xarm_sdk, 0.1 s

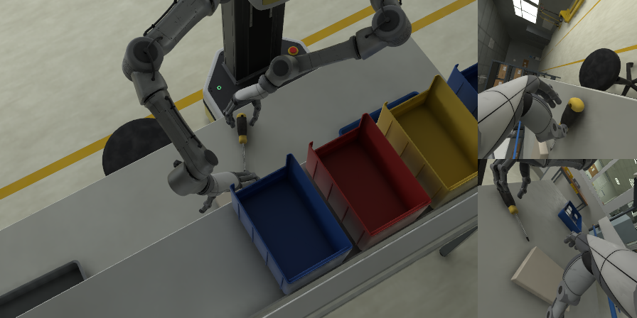R 626 -519 107, 24 -1 -97, 6 100 1, 104, tips 6 -39 115, 25 143 112, 6 143 112, -12 143 108. L 399 -344 48, 43 -35 -83, 49 86 -11, 45, tips 14 -21 134, 25 -82 135, 6 -83 135, -11 -83 131. Camera 1202 -792 1878, -35 19 -92, 49 87 -1
right.set_servo_cartesian([625.8, -519.2, 106.9, 179.7, 13.9, 176.4])
right.set_gripper_position(850)
right.move_thumb(5.8, -38.7, 114.9)
right.move_index(25.2, 142.7, 111.6)
right.move_middle(6.4, 142.7, 112.1)
right.move_ring(-11.6, 143.4, 108.2)
left.set_servo_cartesian([398.9, -343.6, 48.2, -172.2, 33.0, 154.5])
left.set_gripper_position(369)
left.move_thumb(13.8, -21.4, 133.7)
left.move_index(24.7, -82.1, 135.3)
left.move_middle(6.4, -83.3, 135.3)
left.move_ring(-11.2, -83.2, 131.3)

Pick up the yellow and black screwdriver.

right.set_servo_cartesian([626.0, -519.2, 107.0, 179.6, 13.9, 176.4])
right.move_thumb(5.9, -39.3, 114.2)
right.move_index(25.2, 142.7, 111.5)
right.move_middle(6.4, 142.8, 112.0)
right.move_ring(-11.5, 143.4, 108.1)
left.set_servo_cartesian([401.7, -345.4, 37.2, -172.2, 32.9, 154.0])
left.set_gripper_position(385)
left.move_thumb(13.8, -19.4, 133.7)
left.move_index(24.7, -82.1, 136.3)
left.move_middle(6.4, -82.5, 135.3)
left.move_ring(-11.2, -82.8, 131.3)
